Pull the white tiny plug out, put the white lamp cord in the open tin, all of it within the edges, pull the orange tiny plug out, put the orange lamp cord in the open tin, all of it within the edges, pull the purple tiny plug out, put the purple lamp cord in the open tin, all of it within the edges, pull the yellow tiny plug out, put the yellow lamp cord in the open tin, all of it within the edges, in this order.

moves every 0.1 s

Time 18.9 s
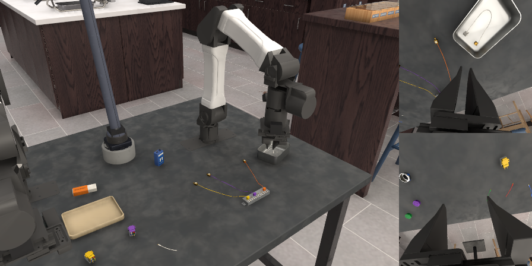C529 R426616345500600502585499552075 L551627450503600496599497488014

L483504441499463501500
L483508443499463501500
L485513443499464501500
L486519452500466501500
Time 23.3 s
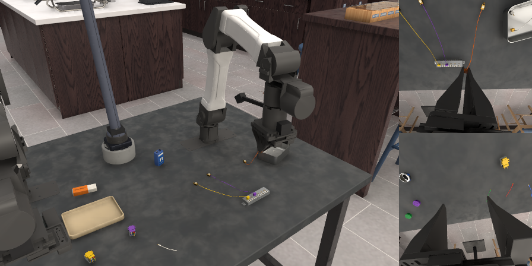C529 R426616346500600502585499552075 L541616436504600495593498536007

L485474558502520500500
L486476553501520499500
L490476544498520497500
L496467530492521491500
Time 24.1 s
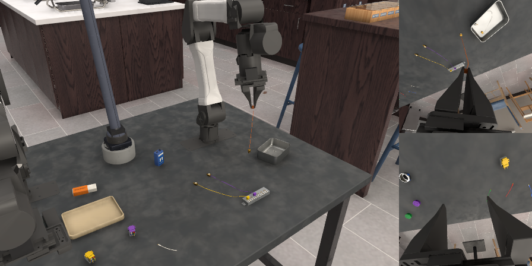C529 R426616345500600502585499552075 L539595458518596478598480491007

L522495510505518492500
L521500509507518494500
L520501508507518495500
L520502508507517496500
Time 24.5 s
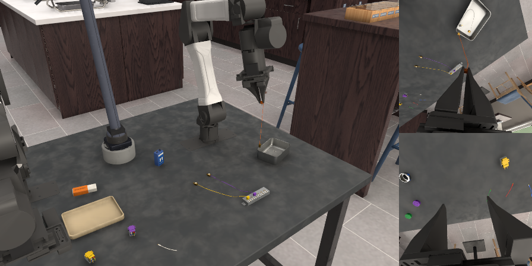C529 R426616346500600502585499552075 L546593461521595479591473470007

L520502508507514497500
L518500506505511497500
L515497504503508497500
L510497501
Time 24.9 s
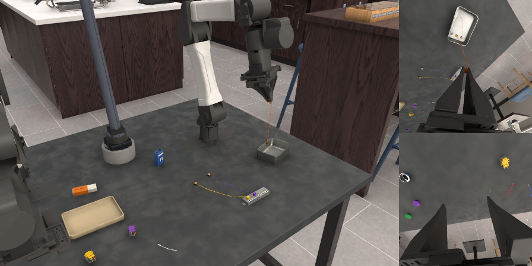C529 R426616346500600502585499552075 L552593464522596482585472455007

L507497499
L504497498
hold
hold
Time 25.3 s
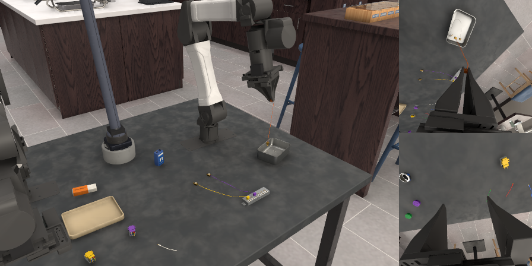C529 R426616346500600502585499552075 L553593464522596482584472454007

hold
L502500498500501501500
L499516500505501507500
L497533502511500515500
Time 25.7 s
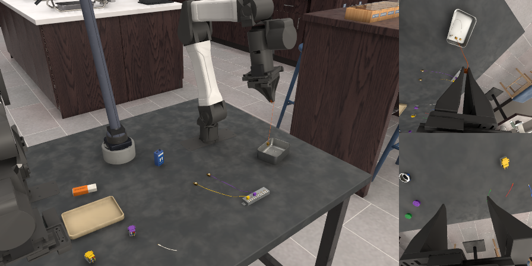C529 R426616345500600502585499552075 L553594464521596484584474453007

L499542504513500517500
L503541508511500515500
L509533516
L514527522502500504500
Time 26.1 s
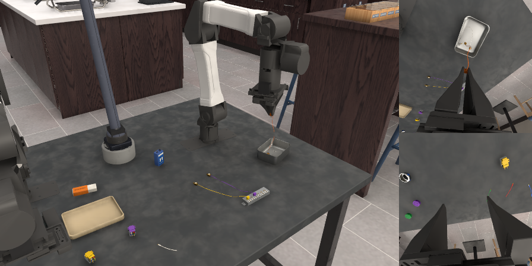C529 R426616345500600502585499552075 L554607466506600495587493451007

L517532524501500503500
L517538521501500503500
L516541512
L514541502500501502500
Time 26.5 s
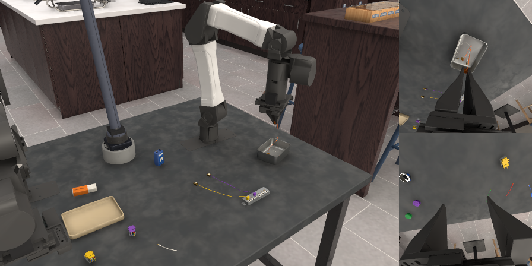C529 R426616346500600502585499552075 L560617473503600497587495451007

L508540492
L502539484501501501500
L496538481
L491538479
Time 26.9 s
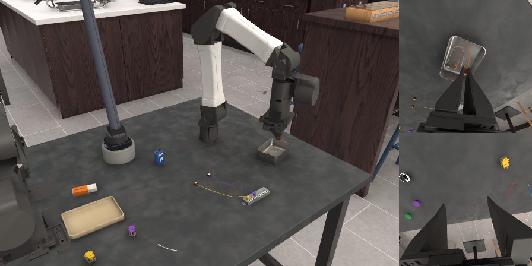C529 R426616346500600502585499552075 L562630469503600497587496451007

L489535483
L490531488
L493522494
L496513498
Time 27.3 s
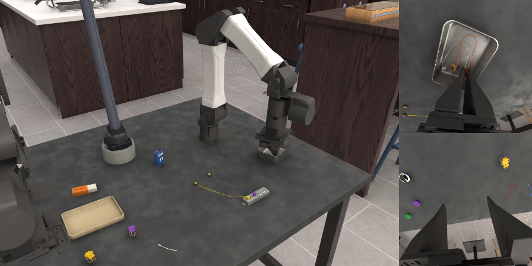C529 R426616346500600502585499552075 L559640464503600496587496450007

hold
hold
hold
L499504501501500500510
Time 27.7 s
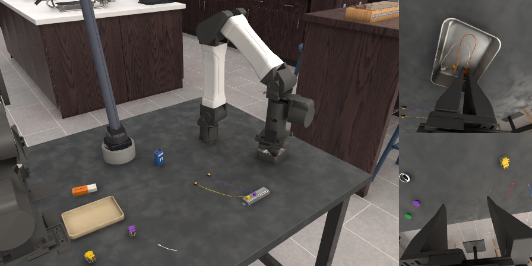C529 R426616345500600502585499552075 L559640463503600496587496450007

L499504501501500500507
hold
hold
L499500502
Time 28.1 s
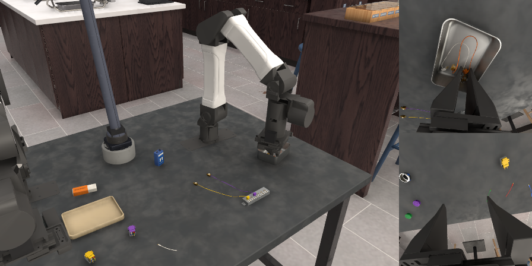C529 R426616346500600502585499552075 L559640463503600496587496450014

L499485503500500499500
L499468503499498499500
L496460492499489499500
L491464478500478500500
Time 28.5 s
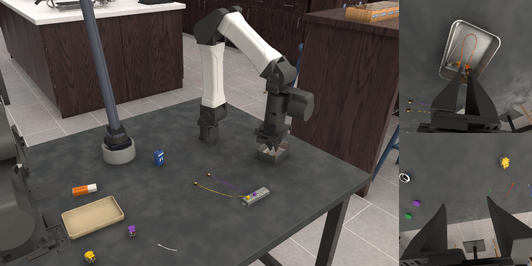C529 R426616345500600502585499552075 L558634464502600497588497453014

L484473462500470500500
L478482451500467501500
L474491444500466501500
L472497443500466501500
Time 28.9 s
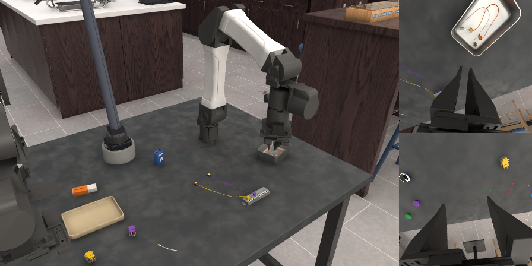C529 R426616345500600502585499552075 L552627449502600496599497489014

L472502441500466501500
L472505440500466501500
L472510439499466500500
L473516441499467500500
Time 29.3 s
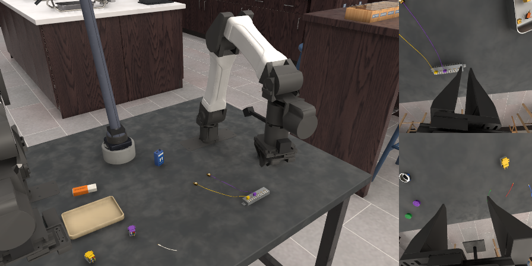C529 R426616346500600502585499552075 L542628429503600496596499529014

L477525456500471501500
L483531472501476501500
L490528487502485500500
L496520493
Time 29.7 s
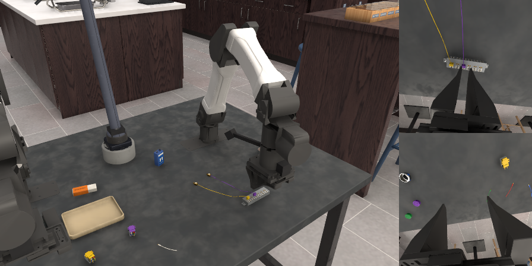C529 R426616345500600502585499552075 L536636417503600496583500556014

L498513499
hold
hold
hold
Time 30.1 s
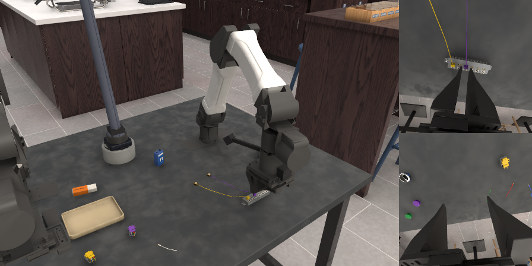C529 R426616345500600502585499552075 L535638416503600496582500557014

hold
hold
hold
hold
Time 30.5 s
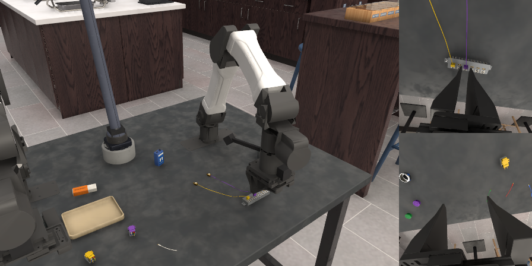C529 R426616346500600502585499552075 L535638416503600496582500557014

L499509503
L499512503
L500513503
L500512502
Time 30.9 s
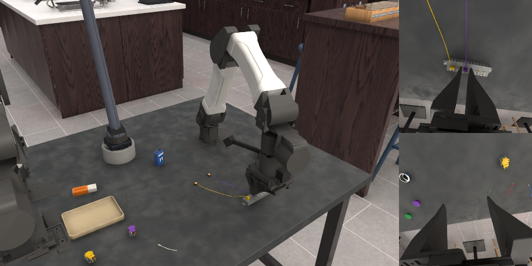C529 R426616345500600502585499552075 L535640417503600497582499557014

hold
hold
hold
L500505502501500499486
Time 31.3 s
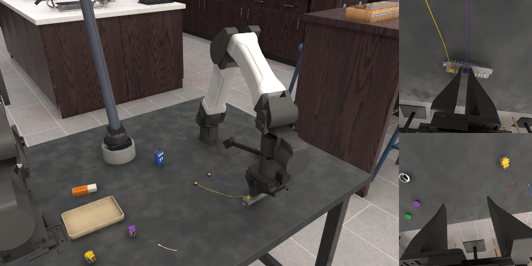C529 R426616346500600502585499552075 L535641416503600497582500557014

hold
hold
hold
L500500501
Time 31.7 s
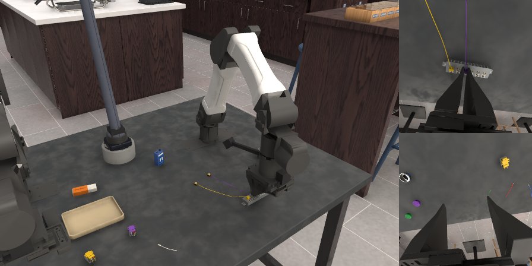C529 R426616346500600502585499552075 L535641417503600497582499557007

L501490498499500499500
L501482497498500498500
L501476497
L502475497
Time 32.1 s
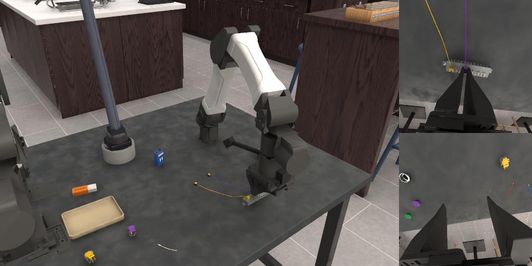C529 R426616345500600502585499552075 L535639417503600497582499557007

hold
hold
hold
hold
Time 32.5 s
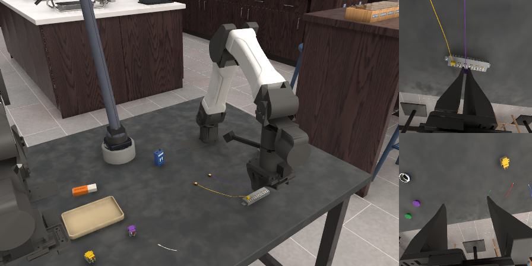C529 R426616346500600502585499552075 L536636416504600496582499557007

L495477502498496499500
L488461507498491500500
L480450516498485500500
L473449525499482500500
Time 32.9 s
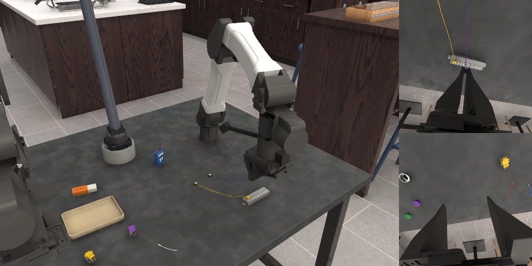C529 R426616345500600502585499552075 L532627419504600496577500564007

L467453531499480500500
L462460536499479501500
L459468540500478501500
L459474541500478501500
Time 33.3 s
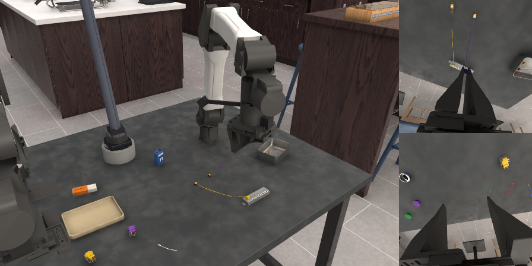C529 R426616346500600502585499552075 L520613429504600495559502581007

L462476537499478501500
L470475531497478501500
L485468522489478502500
L500462515482478502500
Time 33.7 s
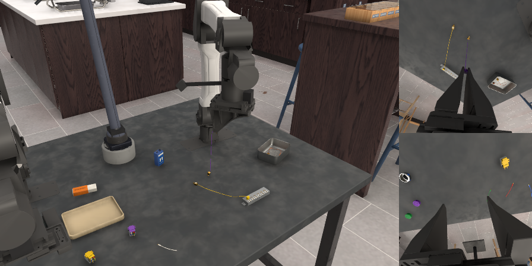C529 R426616346500600502585499552075 L510603439504600491536507593007

L510464512479478502500
L516473514482478502500
L522485518489479502500
L527493520494479502500
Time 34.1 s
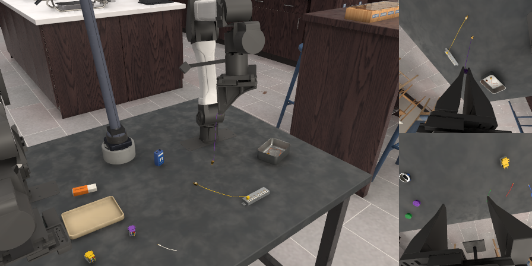C529 R426616346500600502585499552075 L515593444507596472512527595007

L533498522497478502500
L538500524498478501500
L547500526499478500500
L555500526500478499500
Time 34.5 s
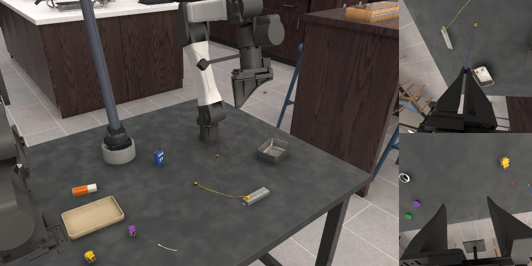C529 R426616345500600502585499552075 L529592451515595472488530594007

L558500528501478499500
L559498528502478499500
L555497529501478499500
L549497528501478500500
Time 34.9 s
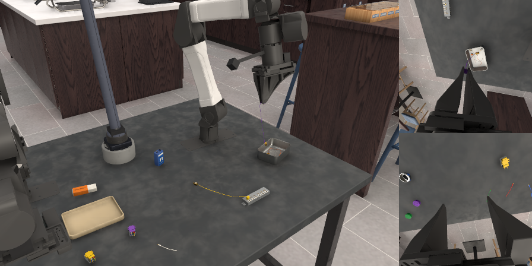C529 R426616346500600502585499552075 L548593461522595479463528589007

L544499525500478501500
L539499521499478502500
L534499518498480502500
L529498515498482501500
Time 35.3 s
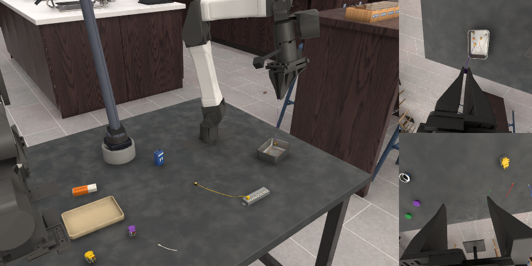C529 R426616346500600502585499552075 L561593469524596485442526577007

L524497511498486501500
L519497508498490500500
L513498504
L508498502
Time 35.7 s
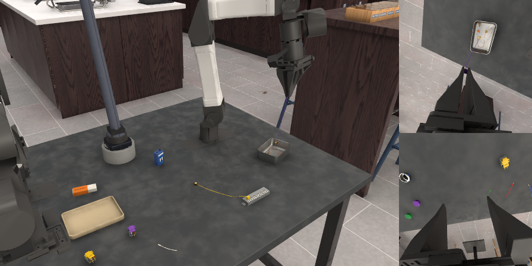C529 R426616345500600502585499552075 L566593472524596487432526569007

hold
hold
hold
hold
